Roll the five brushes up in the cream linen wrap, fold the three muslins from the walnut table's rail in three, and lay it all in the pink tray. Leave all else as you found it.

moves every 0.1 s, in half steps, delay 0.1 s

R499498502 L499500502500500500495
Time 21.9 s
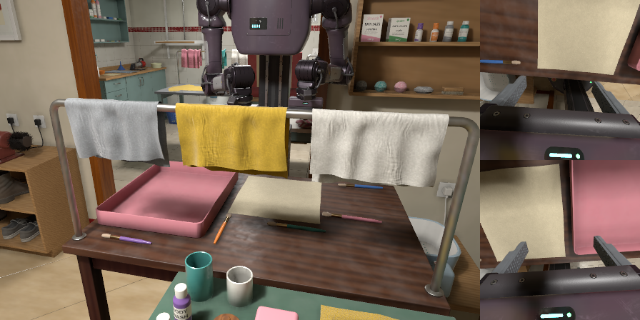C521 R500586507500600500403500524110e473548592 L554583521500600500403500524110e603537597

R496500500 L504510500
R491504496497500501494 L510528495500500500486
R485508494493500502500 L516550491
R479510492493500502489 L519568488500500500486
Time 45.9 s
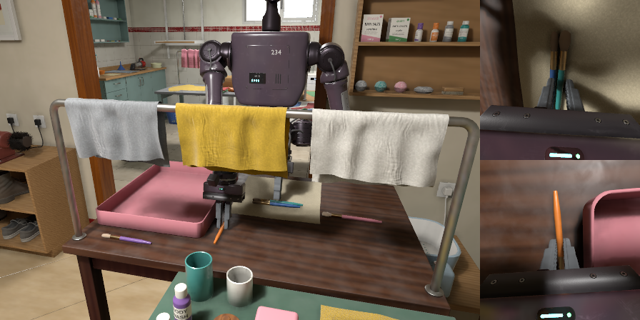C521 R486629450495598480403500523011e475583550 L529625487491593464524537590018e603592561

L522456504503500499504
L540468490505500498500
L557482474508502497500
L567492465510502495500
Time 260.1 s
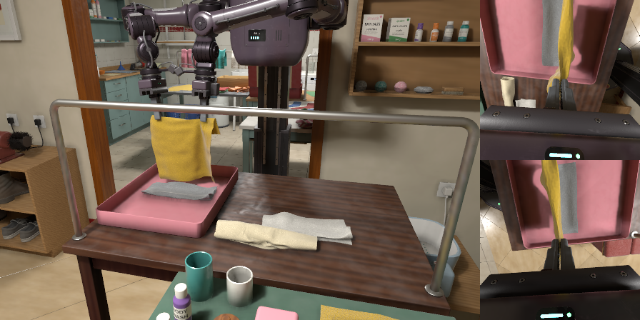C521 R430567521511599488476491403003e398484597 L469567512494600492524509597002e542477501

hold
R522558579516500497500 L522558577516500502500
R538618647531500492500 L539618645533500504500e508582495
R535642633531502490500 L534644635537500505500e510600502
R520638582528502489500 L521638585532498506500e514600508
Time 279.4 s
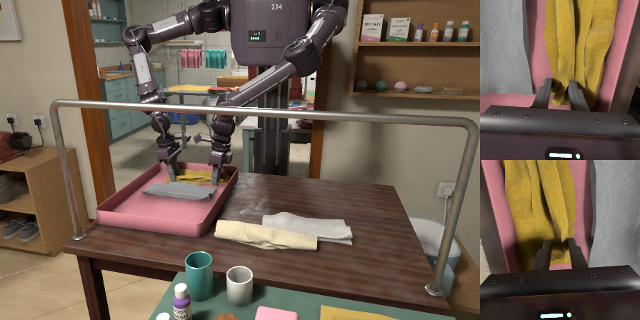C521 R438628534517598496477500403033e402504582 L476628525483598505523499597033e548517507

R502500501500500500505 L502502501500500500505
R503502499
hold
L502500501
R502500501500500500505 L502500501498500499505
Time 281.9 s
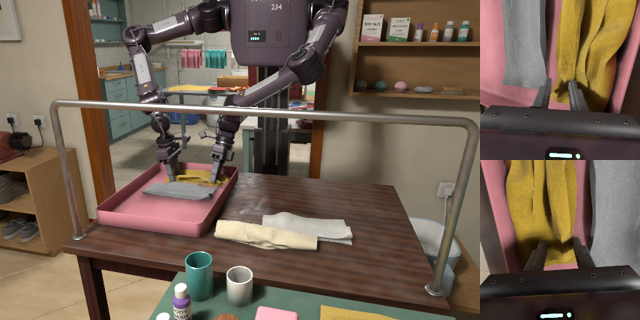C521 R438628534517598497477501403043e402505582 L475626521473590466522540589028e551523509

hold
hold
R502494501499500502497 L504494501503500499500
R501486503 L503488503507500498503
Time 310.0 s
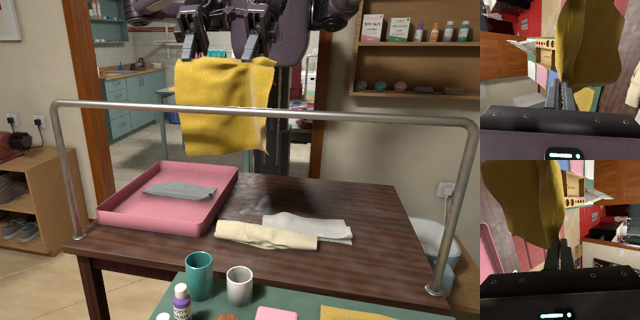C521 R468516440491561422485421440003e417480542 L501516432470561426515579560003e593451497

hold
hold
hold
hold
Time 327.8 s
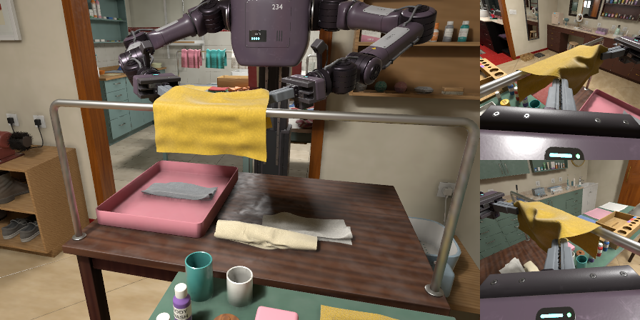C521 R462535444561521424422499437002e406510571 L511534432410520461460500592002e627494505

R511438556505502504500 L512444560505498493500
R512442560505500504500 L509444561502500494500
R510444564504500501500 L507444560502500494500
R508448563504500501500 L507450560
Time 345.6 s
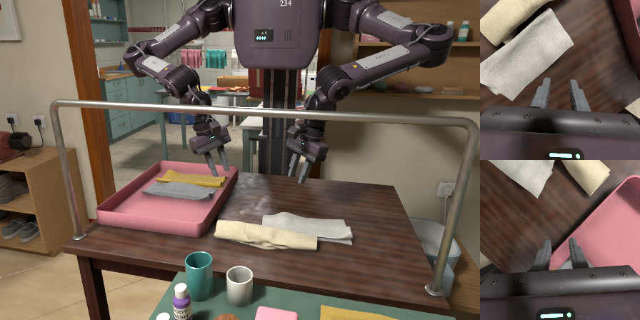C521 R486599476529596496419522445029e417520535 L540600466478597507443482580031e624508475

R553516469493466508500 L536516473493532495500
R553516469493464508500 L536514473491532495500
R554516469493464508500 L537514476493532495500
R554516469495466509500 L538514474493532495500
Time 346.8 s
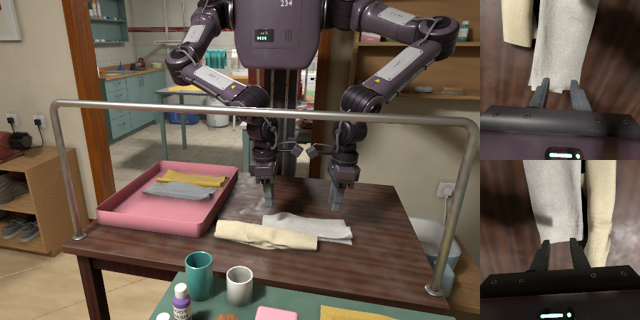C521 R521613453511599500481502402032e457522501 L563614448492600502510499600034e625503474

R508550497497492501500 L503548499498506499500
R499542502 L499538502e474516490
R499530504 L497526501e481510493
R499516504 L497512501
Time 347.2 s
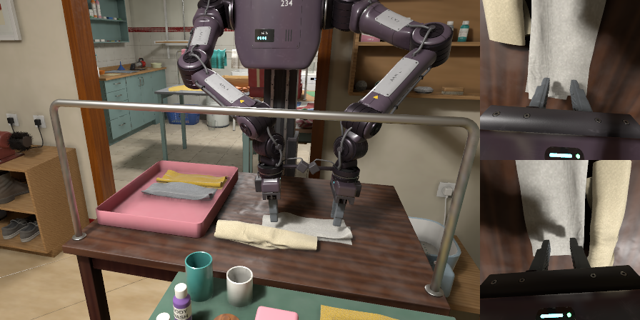C521 R523624452510599499486500401032e466524500 L565624447493600501514500599034e622507474

L500504504
hold
hold
hold
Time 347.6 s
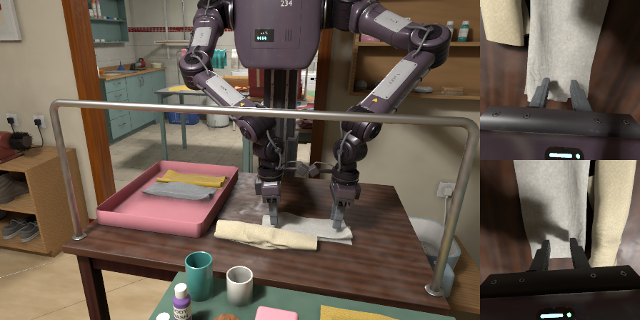C521 R523625452510599499486500401032e467525501 L565625447493600501514500599034e621508474

hold
R497498503 L497496501
R497498503 L495496502
R497498503
hold
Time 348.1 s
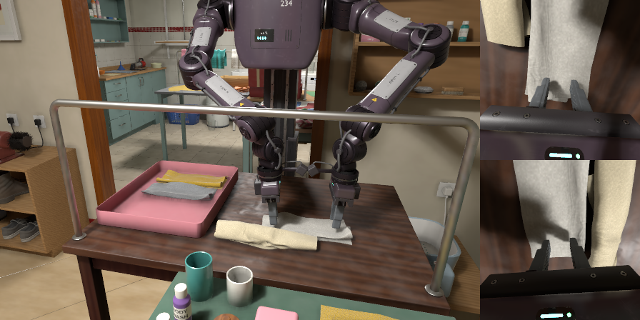C521 R522625452510599499486500401032e466525501 L564625447493600501514500599034e621508474

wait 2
R499500504 L499502502
R499508502 L498510499
R500514500 L496514499
R500516500 L496516499
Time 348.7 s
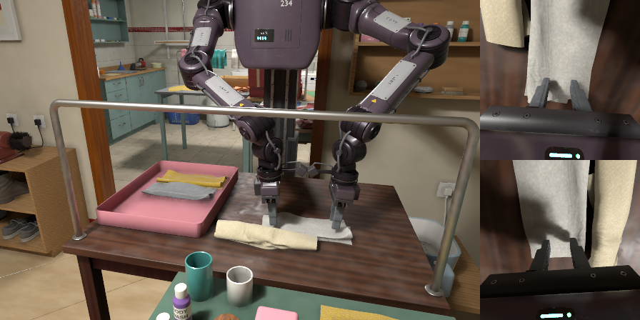C521 R522626452510599499486500401032e467525501 L564626447493600501514500599034e620509473

R499514502 L496514500
R499508502 L499508502
R499504504 L499502502
R499504504 L499502504
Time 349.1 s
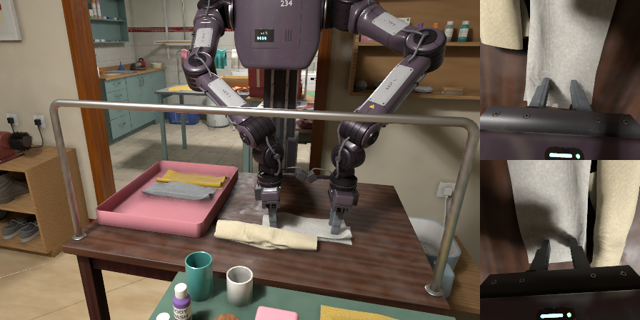C521 R523629451510599499486500401032e469526501 L564629446493600501514500599034e618511473

hold
L499502502
R499504504500500500497 L499502502500500500495
hold
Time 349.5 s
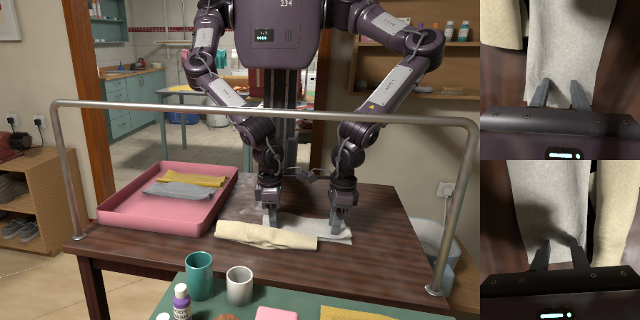C521 R523629452510599499486500401032e470526501 L564629446493600501514500599034e618511473

L499504502
hold
R499502504
hold
R499504504500500500496 L499502504501500498495
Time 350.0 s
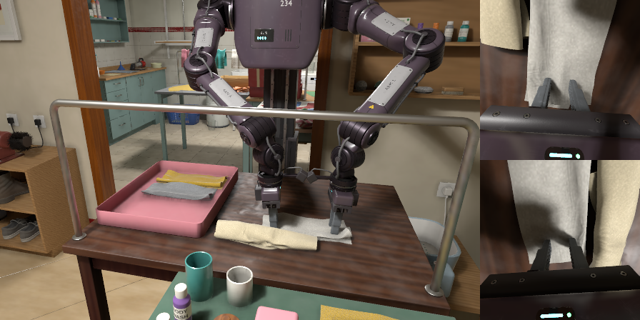C521 R523629452510599499486500401029e470526501 L564629446493600501514500599029e618511473

hold
R497502503 L499502502500500500500
hold
R499504504500500500495 L499504504500500500496
hold
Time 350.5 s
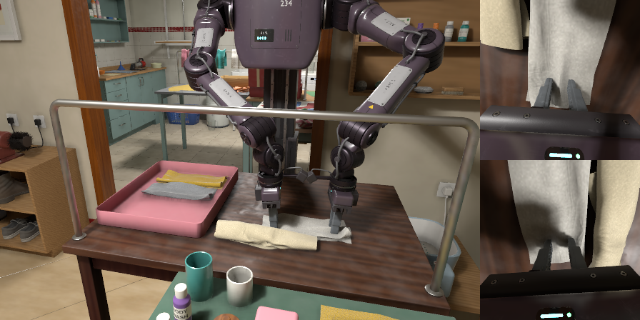C521 R523629451510599499486500401026e470526501 L564629446493600501514500599025e618511473

hold
hold
R497502503500500500495 L500502504500500500495
hold
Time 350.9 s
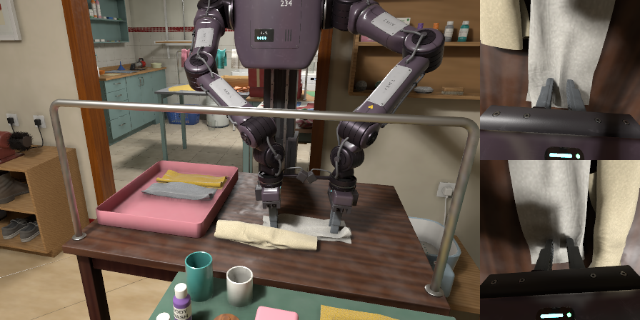C521 R523629451510599499486500401018e470526501 L564629446493600501514500599017e618511473

R497504503 L499504502
hold
R496504505500500500494 L499504502500500500495
hold
hold
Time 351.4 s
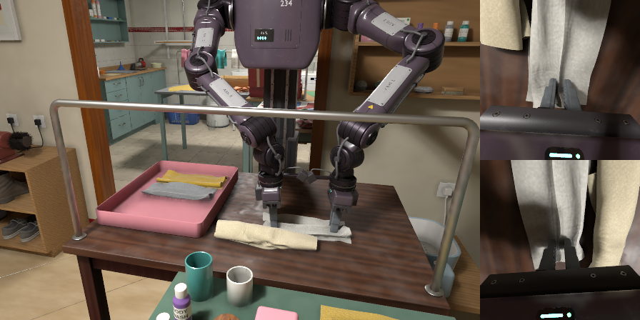C521 R523629452510599498486500401013e470526501 L564629446493600501514500599012e618511473

hold
R497506503500500500497 L501504503500500500497
R497504503500500500497 L501504503500500500497
hold
hold
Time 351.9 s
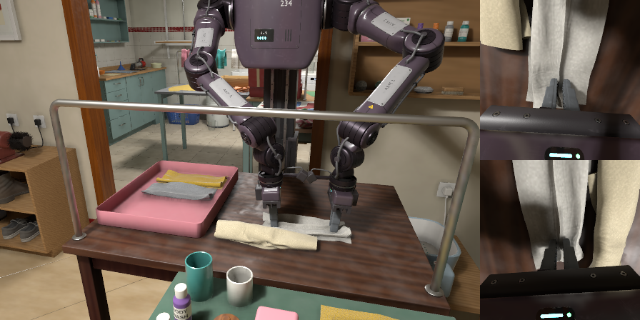C521 R523629452510599498486500401010e470526501 L564629446493600501514500599009e618511473

R497504503500502500497 L501504503500500500497
hold
R497504503500500500500 L499502502500500500504
hold
R497504503500500500497 L499504502500500500497
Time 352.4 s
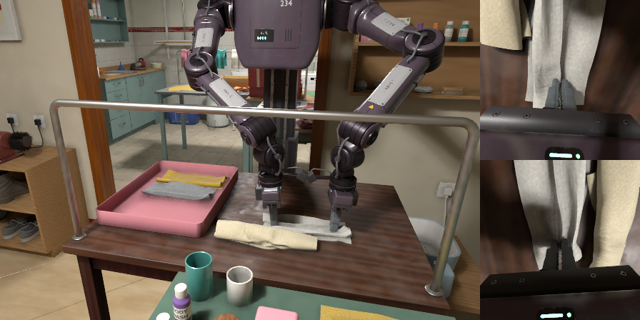C521 R523629452510599499486500401005e470526501 L564629446493600501514500599003e618511473

hold
R495506502
L499504502500500500504
R495504502 L499504502500500500504
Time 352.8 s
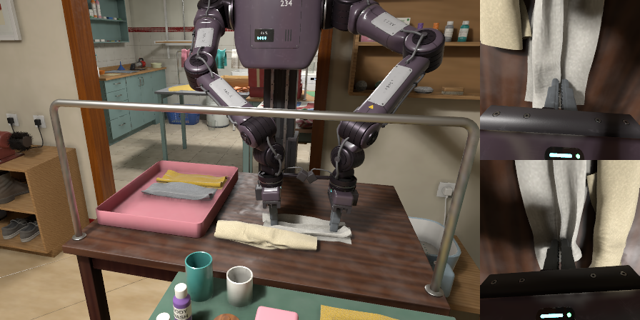C521 R523629452510599499486500401004e470526501 L564629446493600501514500599002e618511473

R495504502500500500504
hold
hold
hold
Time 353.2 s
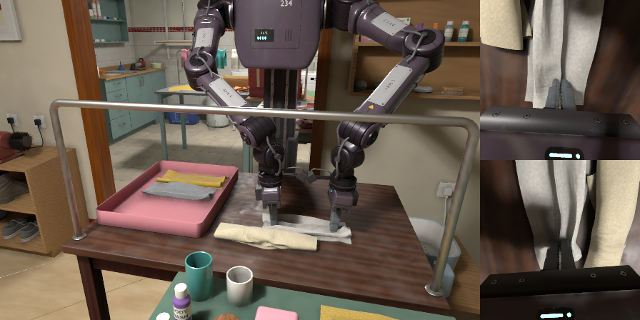C521 R523629452510599499486500401004e470526501 L564629446493600501514500599002e618511473

hold
hold
hold
R497494503 L501492503
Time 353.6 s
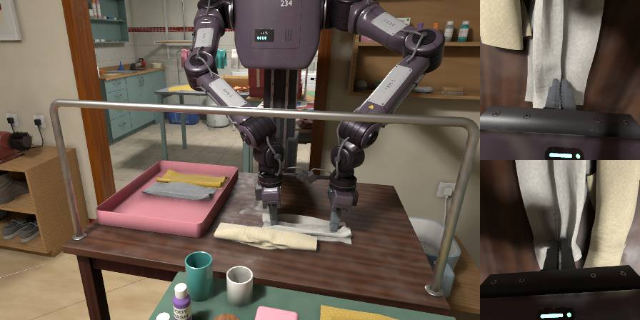C521 R523629452510599499486500401004e470526501 L564629446493600501514500599002e618511473

R497480503 L501478503
R496462505498502499500 L499462502
R497450507496502500500 L499450504498502499500
R498444510496504500500 L497442503496504500500
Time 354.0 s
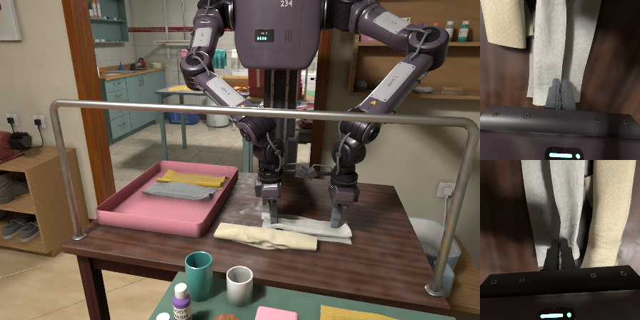C521 R523625452510599498485500401004e466526501 L564625446493600501514500599002e620509473

R500440511496504500500 L497438501495506502500
R499440508493504502500 L500438500495506502500
R499442508493506502500 L499442502495506502500
R499450508496506500500 L497450501495504502500
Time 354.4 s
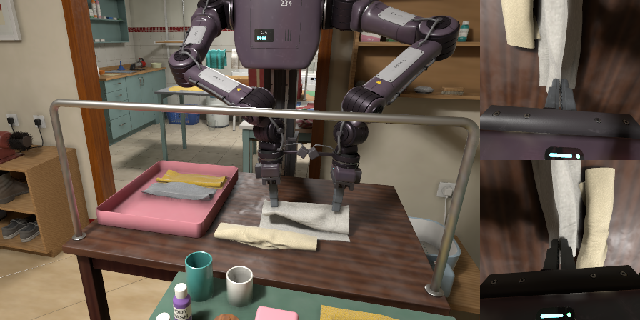C521 R523612453509599493483495402004e459523501 L564612446492600497518504598002e627502475

R499460508496504500500 L497458501495504502500e510478502
R500470506 L497470501
R499480504497502501500 L499480502497502501500
R499490504 L499488502
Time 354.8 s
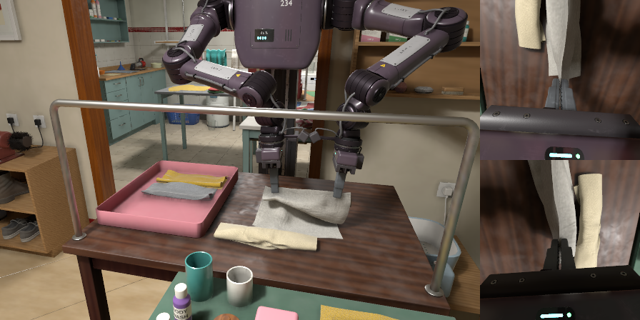C521 R523603454509599490480491402004e455521501 L563603446490599494520508598002e630498476

R499496504 L499494502498500499500
hold
hold
hold
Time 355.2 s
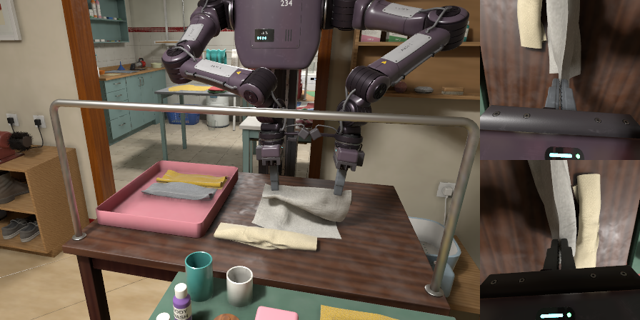C521 R523602455508599489479491403004e455521501 L564601446490599493521509597002e631497477

hold
R501504513504502500500 L501506513504502500500
R506512528509502499500 L505514527510502497500
R510520542513502499500 L509520540512504496500
R511524551516504497500e511504498 L511524551517504496500
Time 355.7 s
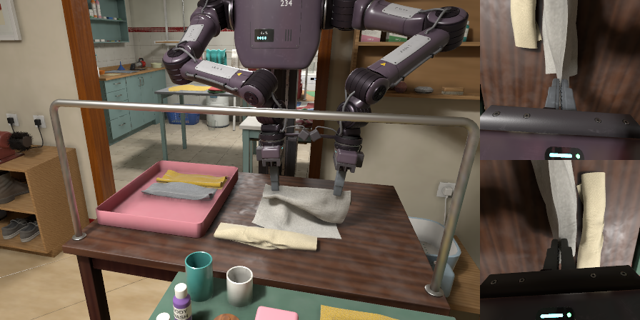C521 R524603457508599492478494403004e456522501 L564603449491600497522505597002e631498477

R512528558519504496500e511498493 L514530559519502494500
R513532561521502495500e515498495 L513532561521502495500
R513534561524502494500e517500496 L513532561523502496500
R512534558524502494500 L513532561524502494500
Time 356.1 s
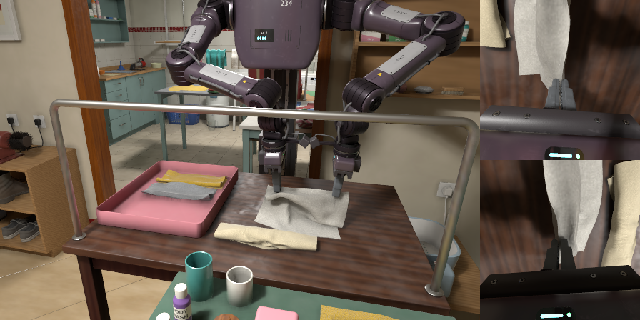C521 R527610469510599506476508403004e458522501 L567610460494599511524490597002e629501476

R512532554524500494500 L512532558522500493500
R511532549521500495500 L511532551519500494500
R506530530 L507530533
R500526511 L502526511500500500500
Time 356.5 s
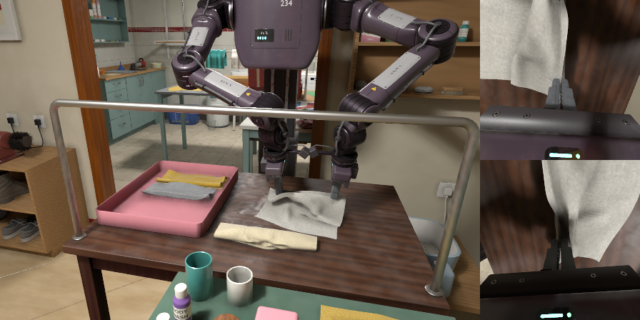C521 R530618480515596523476526407004e462526502 L570617473498596528524473593002e626506476

R498520499496500500500 L499520497496500500500
R497514497493498502510 L496514494493500502510
R495506496494500500509 L497506497
R496500499498500499523 L498500499498500499524
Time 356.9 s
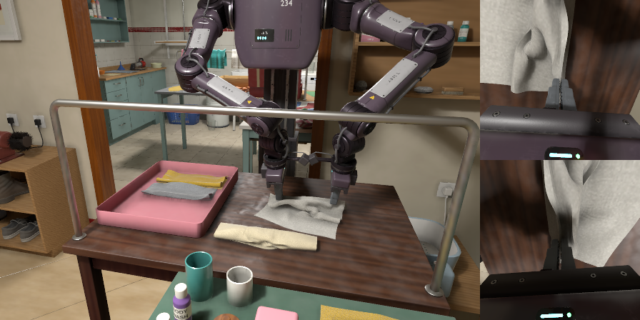C521 R530623481514597522476525406004e463527503 L570622473498596526524475594002e625508476

R497498501500500500500 L498496499
R500496500500500500531 L498496499500500500522
R498494499 L498494499
R498490499498500499532 L498490499
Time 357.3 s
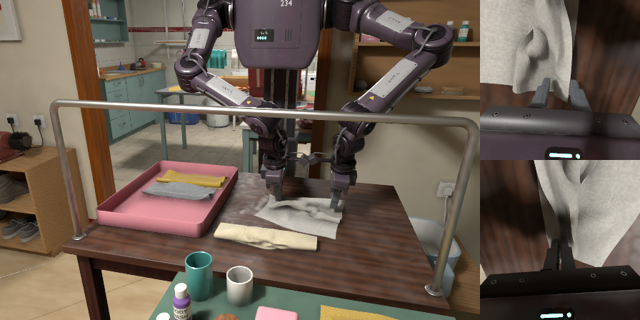C521 R529623480514597521476524406004e463527503 L570622472498597526524475594034e625508476

R497480501495500502500 L499480497495500502500
R497470501490500503500 L497468490489500502500
R493468485484500503500 L490468475483500504500e513478501
R487474467479500505500 L483474459479498505503
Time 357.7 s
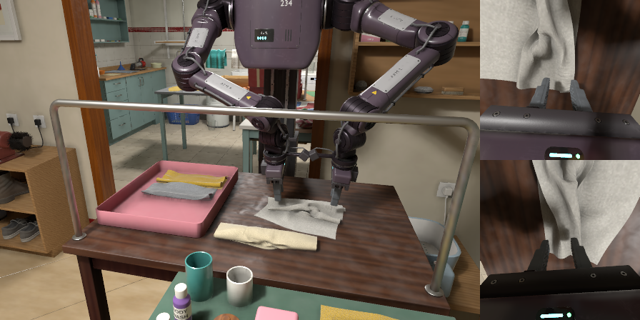C521 R529619480513598517476520405036e460526503 L570618471497598522524480595034e627506477

R483484455479500505500 L482484451479500505500
R482494452481500506500 L482494451481500504500
R485498460486500503500 L487500461486500503500
R491498473490500503500 L488498474490500503500
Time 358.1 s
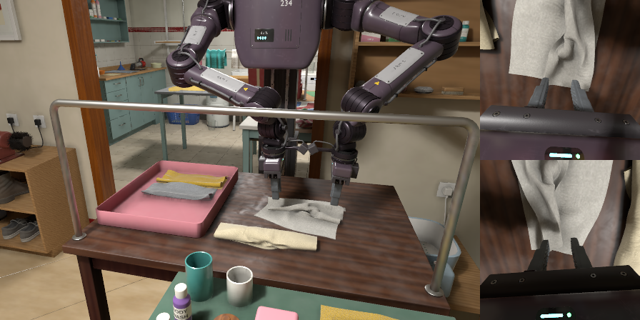C521 R526615470509600502475504403036e457523502 L566615460493600507524495597037e629503477

R493498489 L493498489495500502500
hold
L501498503
hold
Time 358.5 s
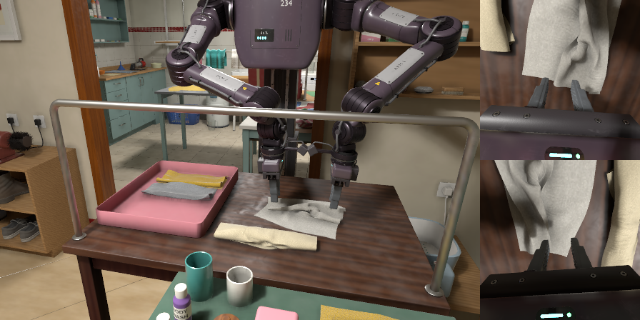C521 R525615466508600498475500403036e457522501 L565615456491600503525500597037e629503477

R499500502
hold
R499500502498502499500 L496500500498502499500
R497504503498508499500 L489504494498504499500
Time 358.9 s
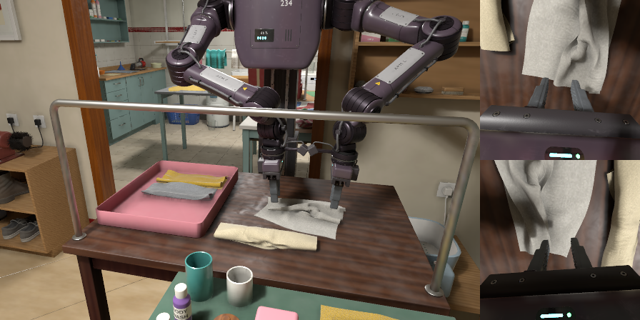C521 R525615466508600498475500403036e457522501 L565615456492600502525500597037e629503477

R493508502500516500500 L483510487501508498497
R492510499502522501500 L477512481501512498500
R493512497502526501497 L472514477498514499500
R492514499499528502500 L469516473498514499500
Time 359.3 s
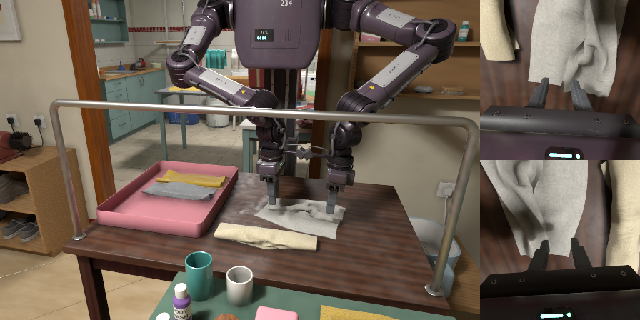C521 R524617466507600497462500407036e457524502 L561617452493600503532500595037e624505474

R492516499499530502500 L473520475499514497500
R492516499500530500500 L475524480500514500500
R494520500500524500500 L483526487500510500500
R494526500500516500500 L491526495
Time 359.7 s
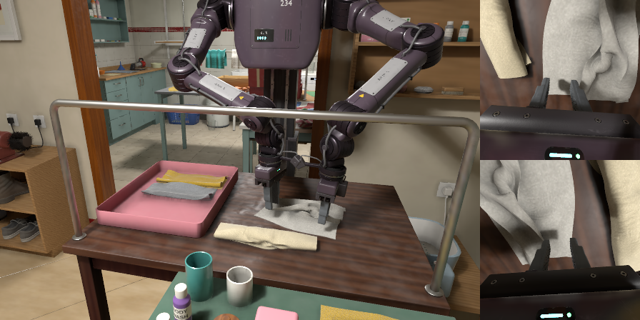C521 R522621465506600496443500418033e458527504 L556623447493600503541500591034e615508470

R497528501500508500500 L496522499e479508494
R497528503e511504498 L497518501
R497518503 L500510500
R497506501
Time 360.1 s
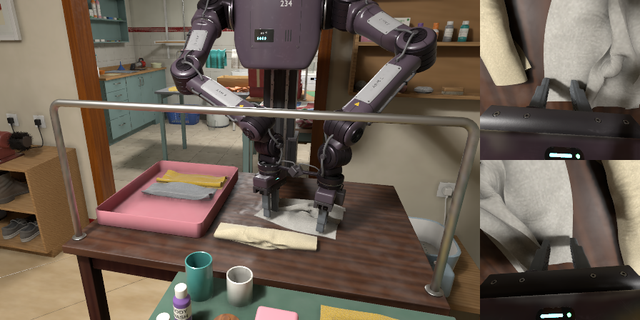C521 R522628465505600496438500421033e459529505 L555628446494600503542499591034e611510470

hold
hold
hold
R499502502 L499502504
R499508502 L499506504
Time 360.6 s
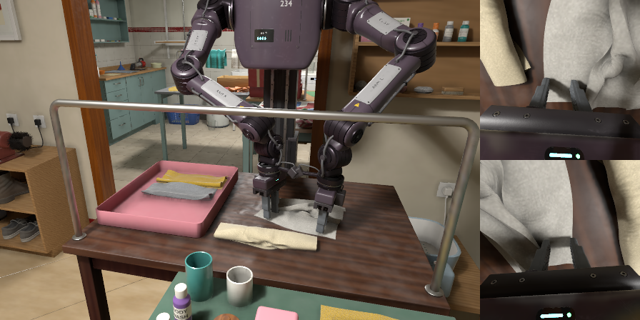C521 R522628465505600496438500421033e460529505 L555628446494600503542500591034e611510470

R501508503 L499506504
R499504502
R499502504
R499502504
R499504504 L499500504
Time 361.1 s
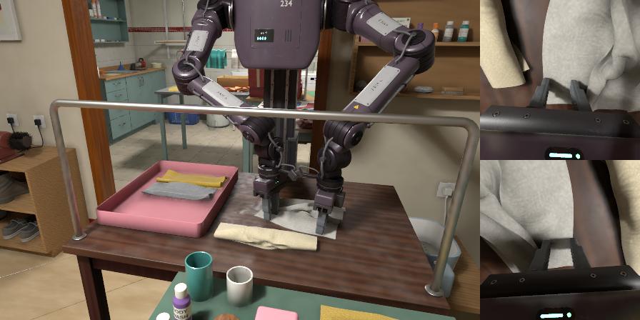C521 R522630465505600496438500421033e461530505 L555629446494600503542500591034e610511470

L499502502
R499504504500500500495 L499502502500500500494
hold
L499502502500500500493
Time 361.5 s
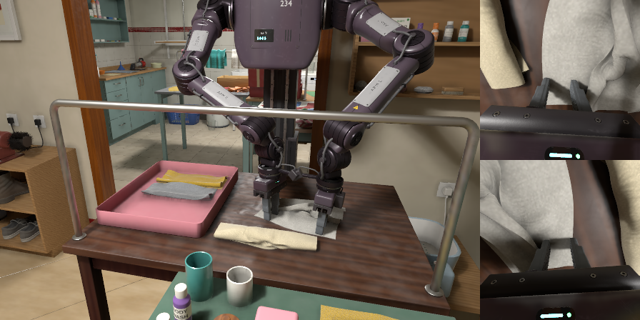C521 R522630465505600495438500421033e461530505 L555630447494600503542500591034e610511470

hold
hold
hold
R497504503500500500495 L499502502500500500497
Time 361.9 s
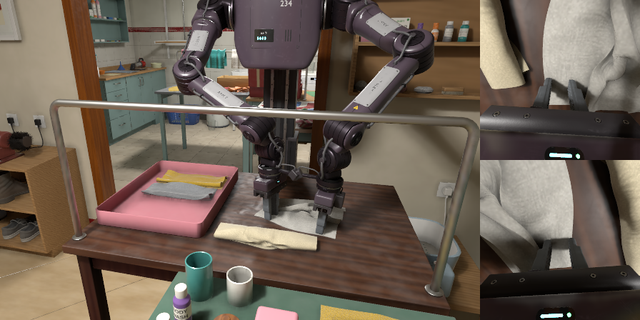C521 R522630465505600495438500421028e461530505 L555630446493600503542500591027e610511470

hold
hold
hold
R497504503500500500496 L500502504501500498495
L500504504
